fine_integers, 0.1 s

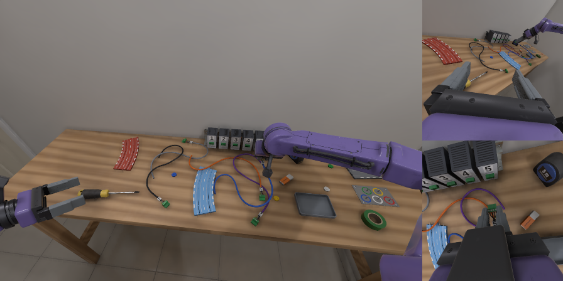R 551 -349 889, 47 -17 -87, -35 -94 0, 19. L 529 280 941, 38 -90 -22, -89 -42 19, 94. Base. Camera 130 -22 1414, 72 -20 -67, -27 -96 0
55149,-34891,88915,29041,-5314,7741,1892,52863,28032,94135,17538,-9245,12238,9400,0,0,0

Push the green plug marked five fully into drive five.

57465,-35719,86924,28905,-5678,7702,0,52906,28040,94102,17540,-9243,12234,9400,19,0,1
